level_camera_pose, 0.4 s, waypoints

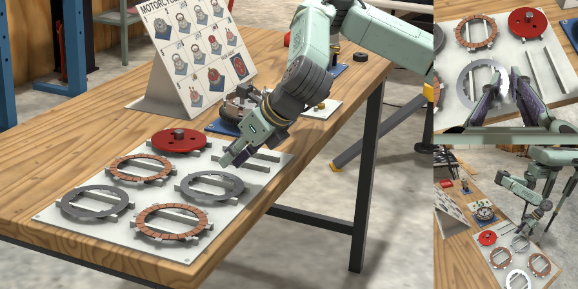R 40 572 1253, -50 77 39, 62 0 78, 20. Base. Camera 626, 1 40 92, 100 -2 0
R510643563450577539562500578020 B500500500

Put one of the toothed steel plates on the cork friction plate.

R510649564450577539561500579020
